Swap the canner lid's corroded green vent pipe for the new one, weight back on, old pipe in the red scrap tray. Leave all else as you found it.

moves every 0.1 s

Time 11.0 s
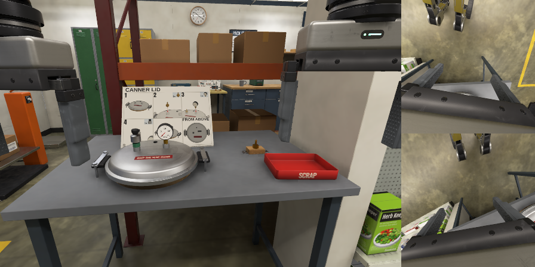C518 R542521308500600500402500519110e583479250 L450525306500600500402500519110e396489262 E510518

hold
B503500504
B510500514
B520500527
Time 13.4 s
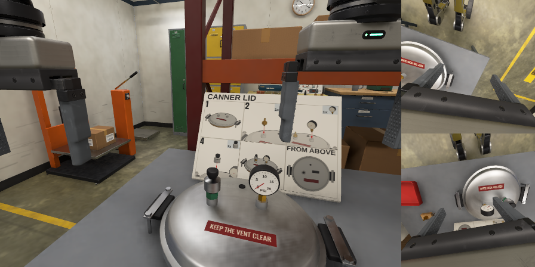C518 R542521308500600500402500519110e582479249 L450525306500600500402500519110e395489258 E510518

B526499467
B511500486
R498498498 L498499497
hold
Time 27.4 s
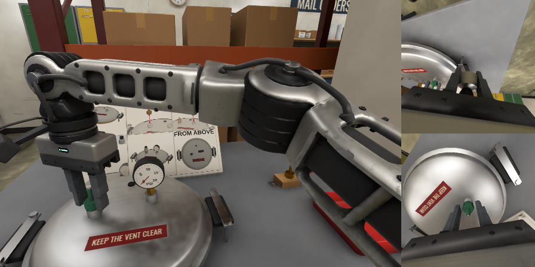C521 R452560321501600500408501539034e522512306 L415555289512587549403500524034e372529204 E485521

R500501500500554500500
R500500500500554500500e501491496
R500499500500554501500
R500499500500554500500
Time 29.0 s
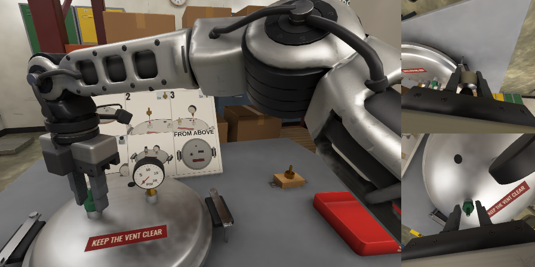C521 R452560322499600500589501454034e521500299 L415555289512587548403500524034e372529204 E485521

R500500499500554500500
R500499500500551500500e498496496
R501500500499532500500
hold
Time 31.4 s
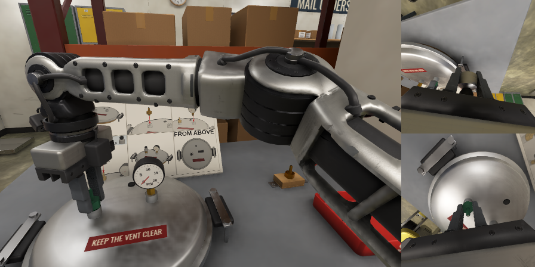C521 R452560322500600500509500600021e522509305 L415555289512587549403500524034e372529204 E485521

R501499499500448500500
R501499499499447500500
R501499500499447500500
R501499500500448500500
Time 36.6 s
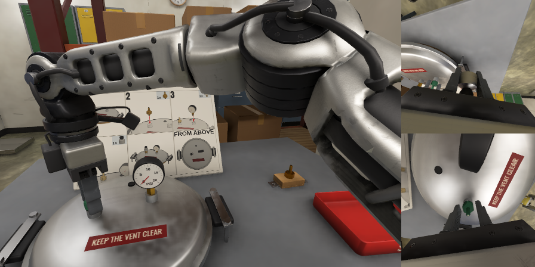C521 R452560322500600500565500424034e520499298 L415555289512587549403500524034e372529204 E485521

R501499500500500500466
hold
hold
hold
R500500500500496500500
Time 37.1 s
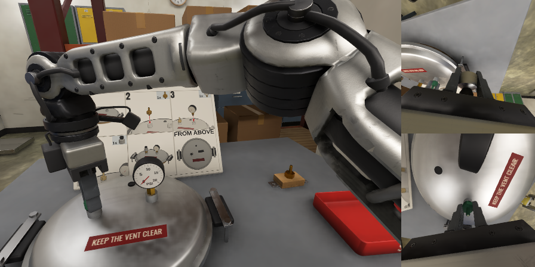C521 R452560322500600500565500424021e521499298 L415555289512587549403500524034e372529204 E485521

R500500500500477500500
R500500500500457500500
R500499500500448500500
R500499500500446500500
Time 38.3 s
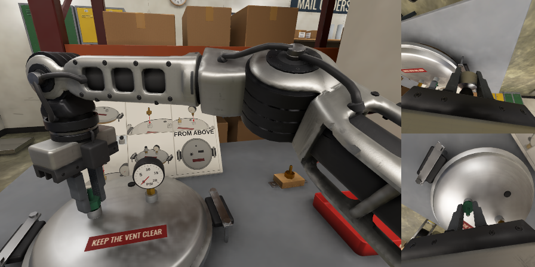C521 R452560322500600500529500596021e522509305 L415555289512587549403500524034e372529204 E485521

R500499500500445500500
R500499500500445500500
R500499500500446500500
R500498499500446500500e500503501
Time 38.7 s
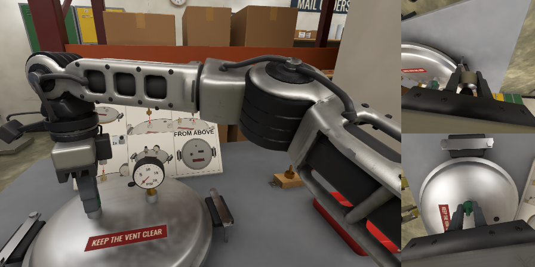C521 R452560322500600500451500587021e522512306 L415555289512587549403500524034e372529204 E485521

R500498499500446500500
R500498499500446500500
R500498500500446500500
R500498500500446500500
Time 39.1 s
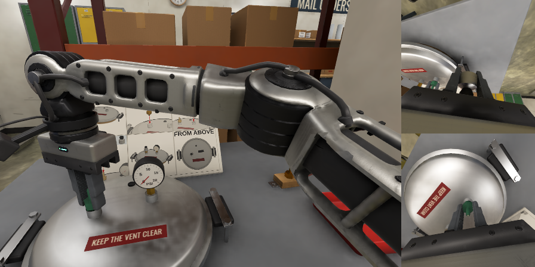C521 R452560322500600500403500525021e522514307 L415555289512587548403500524034e372529204 E485521

R500498500500446500500
R500498500500445500500
R500498500500445500500
R500498500500446500500
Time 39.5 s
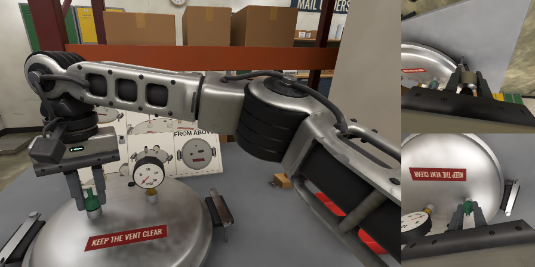C521 R452560322500600500415500447021e522516308 L415555289512587549403500524034e372529204 E485521

R500498500500446500500
R500498500500450500500
R501498500500468500500
R501498500500488500500
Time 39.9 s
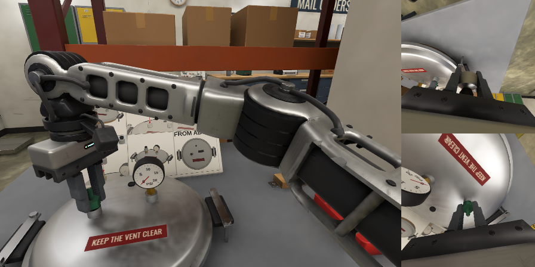C521 R452560322500600500466500406021e522518308 L415555289512587549403500524034e372529204 E485521

hold
hold
R500498500500500500513
hold
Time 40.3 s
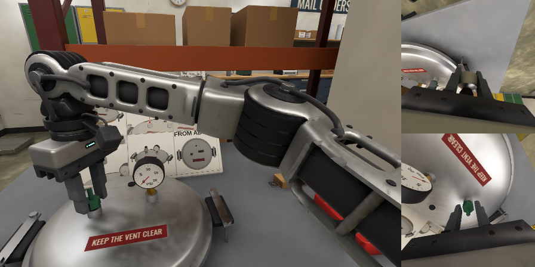C521 R452559322500600500468500405034e522518309 L415555289512587549403500524034e372529204 E485521

hold
hold
R500500499500504500500
R501500499500523500500e501495499
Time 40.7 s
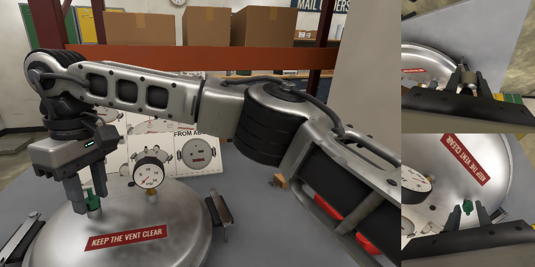C521 R452559321500600500462500407034e522518308 L415555289512587549403500524034e372529204 E485521

R501501500500543500500
R500501500500552500500
R500501500500554500500
R500501500500554500500
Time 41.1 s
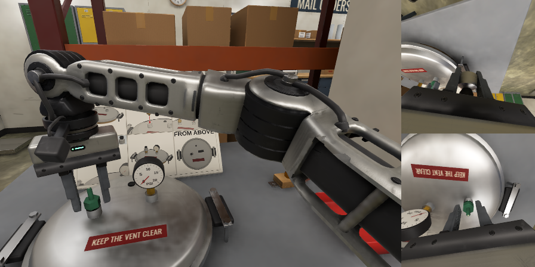C521 R452559322500600500409501460034e522516308 L415555289512587549403500524034e372529204 E485521

R500500500500554500500
R500500500500554500500
R500500500500554500500
R500500500500554500500e501492497
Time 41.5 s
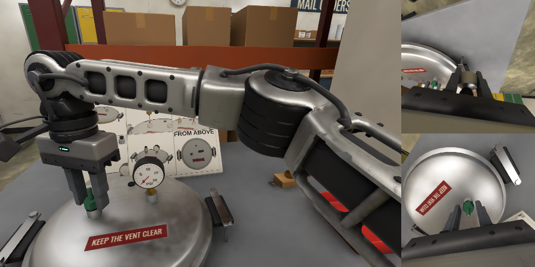C521 R452559322501600500407501538034e522514307 L415555289512587549403500524034e372529204 E485521

R500500500500554500500
R500500500500554500500
R500500500500554500500
R500500500500554501500
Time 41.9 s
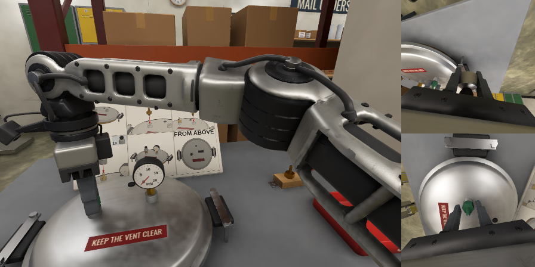C521 R452560322500600500463500593034e522511306 L415555289512587549403500524034e372529204 E485521

R500500500500554501500
R500500500500555500500
R500500500500555500500
R500500500500554500500e499490495
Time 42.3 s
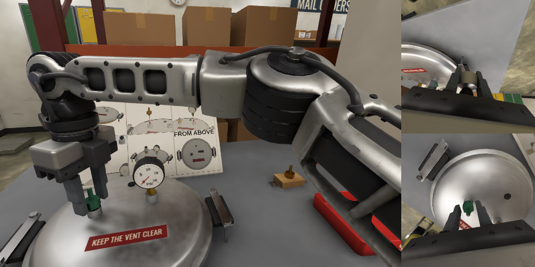C521 R452560322500600500542500591034e523509305 L415555289512587549403500524034e372529204 E485521

R500500500500554500500
R499499500500554500500
R500500500500554500500
R500500500500554500500
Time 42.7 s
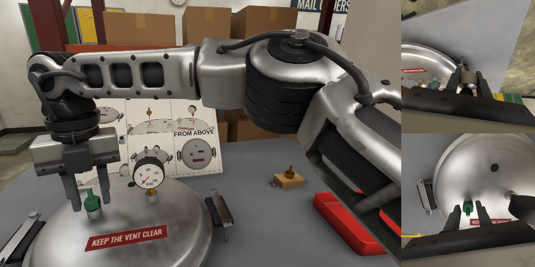C521 R452560322499600500594500533034e522505303 L415555289512587549403500524034e372529204 E485521

R500500499500554500500
R500500499500554500500
R500500500500554500500
R500500500500554500500e496490491
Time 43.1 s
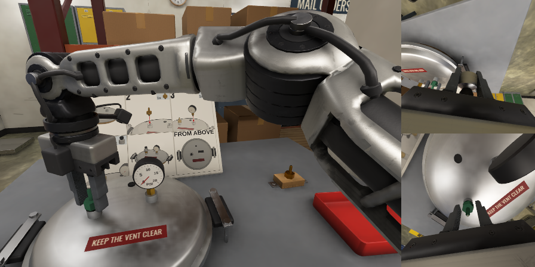C521 R452560322500600501589501455034e522502301 L415555289512587548403500524034e372529204 E485521

R500499500500550500500
R500499500500532500500
hold
hold
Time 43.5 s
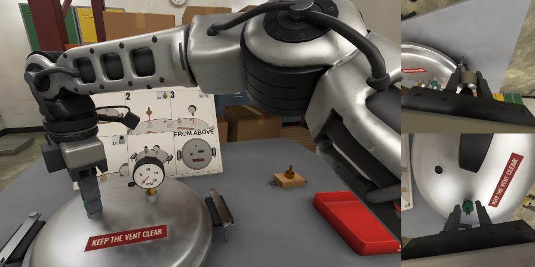C521 R452560322500600501566501425034e521499298 L415555289512587549403500524034e372529204 E485521

R501500500500500500466
hold
hold
hold
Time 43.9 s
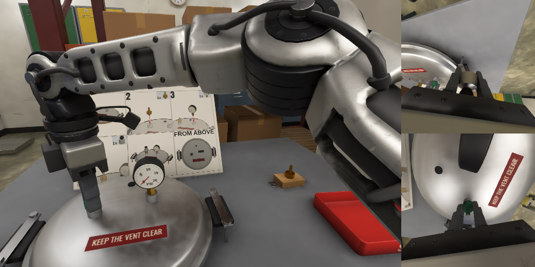C521 R452560322500600501565501424021e521499298 L415555289512587549403500524034e372529204 E485521

R500500500500496500500
R500500500500477500500
R500500500500457500500
R500500500500448500500
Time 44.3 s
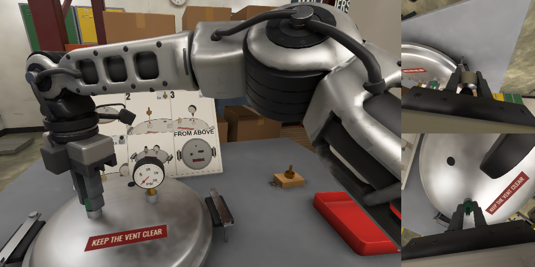C521 R452560322499600500591501458021e521501300 L415555289512587549403500524034e372529204 E485521

R500500500500446500500
R500499500500446500500
R500499500500446500500
R500499500500446500500
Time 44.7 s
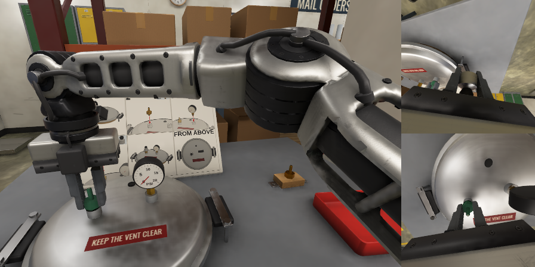C521 R452560322499600500593501536021e522505303 L415555289512587549403500524034e372529204 E485521

R500499500500446500500
R500499500500446500500e500505503
R500499500500446500500
R500499500500446500500
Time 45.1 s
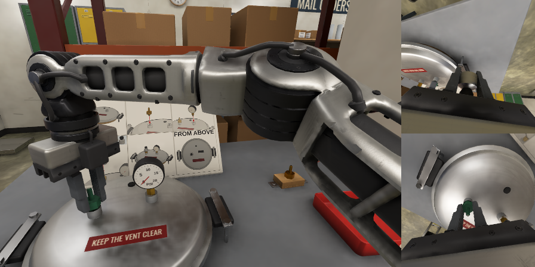C521 R452560322500600500538500592021e523508304 L415555289512587549403500524034e372529204 E485521

R500499500500446500500
R500499500500446500500
R500499500500446500500
R500499500500446500500
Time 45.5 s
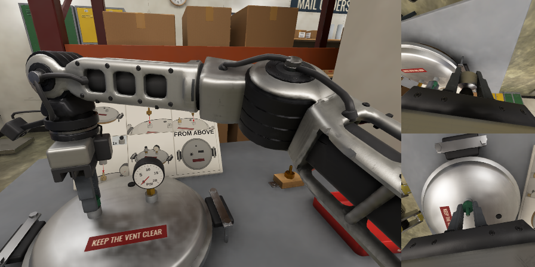C521 R452560322500600500460501592021e522511306 L415555289512587549403500524034e372529204 E485521

R500499499500445500500
R500499499500445500500
R500498499500446500500
R500498499500446500500e500501500
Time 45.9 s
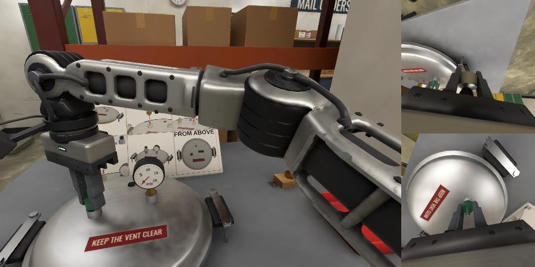C521 R452560322501600500406501535021e522514307 L415555289512587548403500524034e372529204 E485521

R500498499500446500500
R500498499500446500500
R500498499500445500500
R500498499500445500500
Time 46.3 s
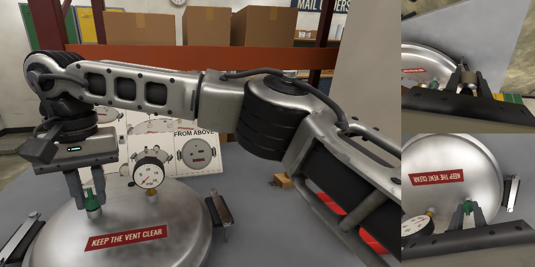C521 R452559322501600500410501456021e522515307 L415555289512587548403500524034e372529204 E485521

R501498499500446500500
R501498499500446500500
R501498499500449500500
R501498499500468500500
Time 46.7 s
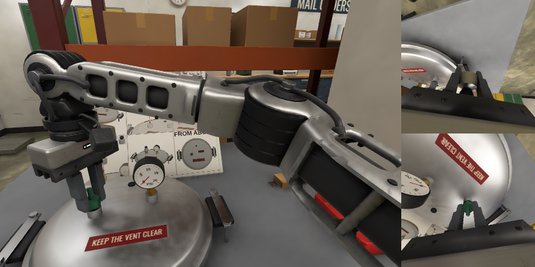C521 R452559322500600501464501407021e522518308 L415555289512587548403500524034e372529204 E485521

hold
hold
R501498500500500500500
hold
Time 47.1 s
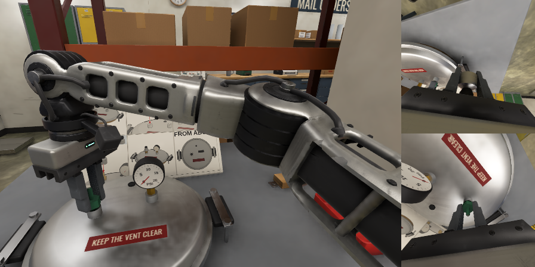C521 R452559322500600501468501405021e522518308 L415555289512587548403500524034e372529204 E485521

hold
R501498500500501500513
hold
hold
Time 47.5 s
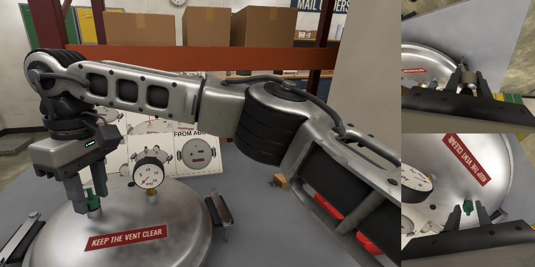C521 R452559322500600501468501405034e522518308 L415555289512587549403500524034e372529204 E485521

hold
R500500500500504500500
R500500500500522500500
R500501500500542500500
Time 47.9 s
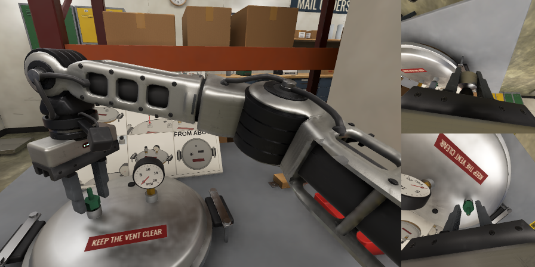C521 R452559322500600501448501415034e522517308 L415555289512587549403500524034e372529204 E485521

R500501499500552500500
R500501499500554500500e500493498
R500500500500554500500
R500501500499554500500
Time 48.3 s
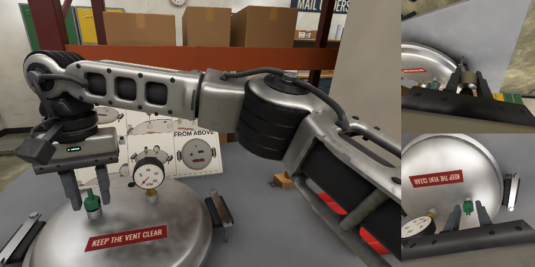C521 R452559322501600500402501478034e522515308 L415555289512587549403500524034e372529204 E485521

R500501500500555500500
R500500500500555500500
R500500500500554500500
R500500500500554500500
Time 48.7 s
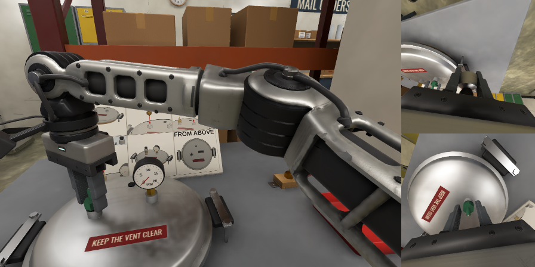C521 R452560322501600500417501556034e522514307 L415555289512587549403500524034e372529204 E485521

R500500500500554500500
R500500500500554500500e501491496
R500500500500554500500
R500499500500554500500
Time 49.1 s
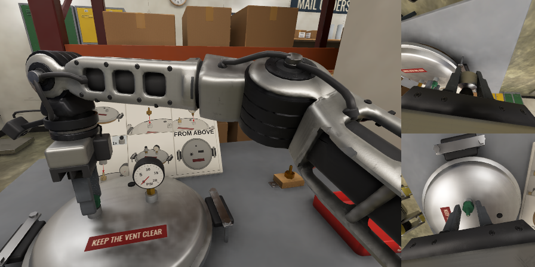C521 R452559322500600499482501598034e522510306 L415555289512587549403500524034e372529204 E485521

R500500500500554500500
R500500500500554500500
R500500500501554500500
R500500500500554500500
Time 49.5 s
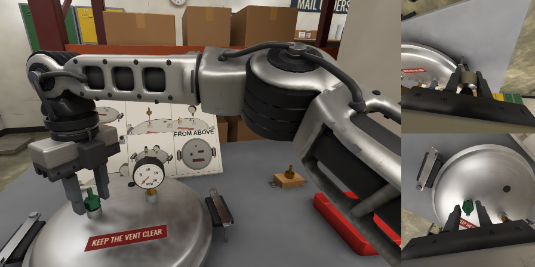C521 R452560322500600500559500581034e522508304 L415555289512587549403500524034e372529204 E485521

R500500500500554500500
R500500500500554500500
R500500499500554500500
R500499500500554500500e498489492
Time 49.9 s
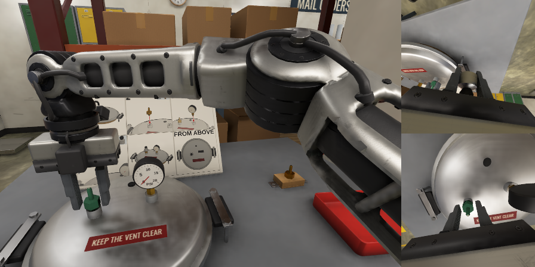C521 R452560321499600500599501514034e522505303 L415555289512587549403500524034e372529204 E485521

R500500500500554500500
R500500500500554500500
R500500500500554500500
R500500500500551500500
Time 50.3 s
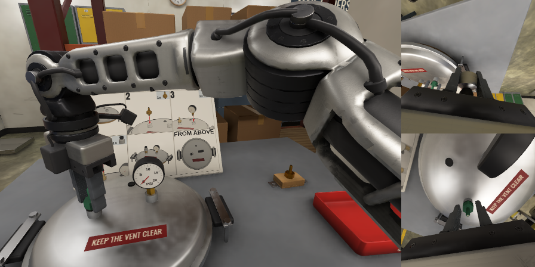C521 R452559322500600501579501439034e521501299 L415555289512587549403500524034e372529204 E485521

R500499500500532500500
R500500500
R500500500500502500500
R500500500500500500466
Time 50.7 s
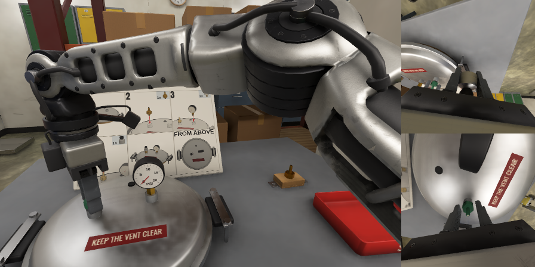C521 R452559322500600501565501424034e521500298 L415555289512587549403500524034e372529204 E485521

hold
hold
hold
R500500500500496500500
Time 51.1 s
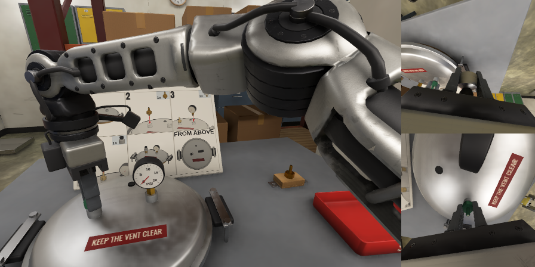C521 R452559322500600501566501425021e521500298 L415555289512587549403500524034e372529204 E485521

R500500500500478500500
R500500500500458500500
R500500500500448500500
R500500500500447500500
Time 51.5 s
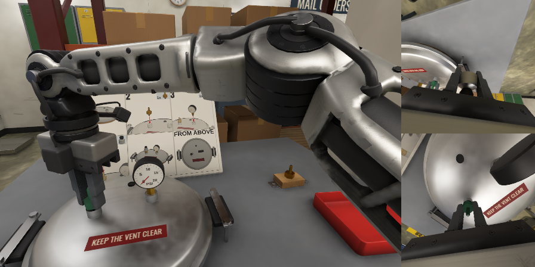C521 R452559322499600500597501477021e522502301 L415555289512587549403500524034e372529204 E485521

R500499500500447500500
R500499500500446500500
R500499500500446500500
R500499500500446500500e500505503
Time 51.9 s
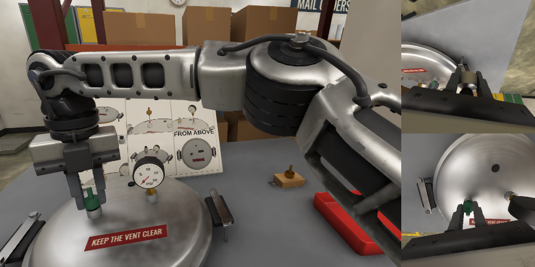C521 R452559322500600500585501553021e522506303 L415555289512587549403500524034e372529204 E485521

R500499500500446500500
R500499500500446500500
R500499500500447500500
R500499500500447500500
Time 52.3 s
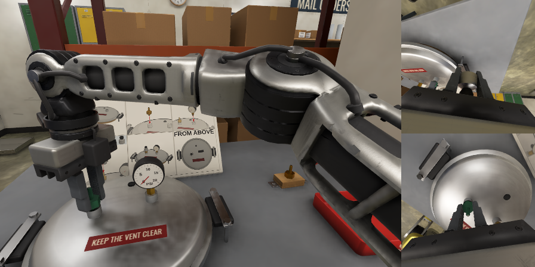C521 R452559322500600499521501598021e522509305 L415555289512587549403500524034e372529204 E485521

R500499500500446500500
R500499500500446500500
R500499500500446500500
R500498500500446500500
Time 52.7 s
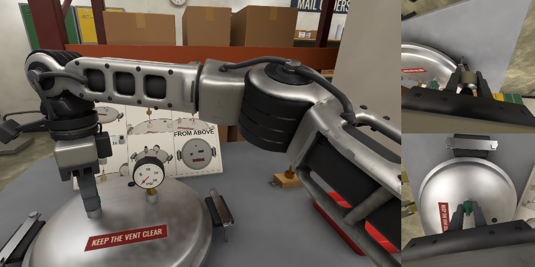C521 R452559322500600500444501583021e522512306 L415555289512587549403500524034e372529204 E485521

R500498500500446500500
R500498499500446500500
R500498500500446500500e501501500
R500498500500446500500
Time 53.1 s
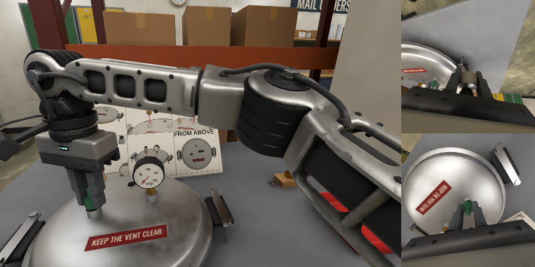C521 R452559322501600500402501518021e522514307 L415555289512587549403500524034e372529204 E485521

R500498500500447500500
R500498500500450500500
R500498500500468500500
hold
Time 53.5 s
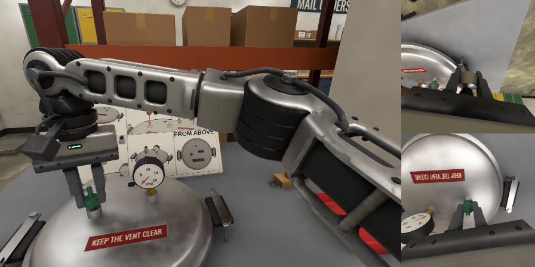C521 R452559322501600500408501461021e522515307 L415555289512587549403500524034e372529204 E485521

hold
R501500499500500500500
hold
R500500500
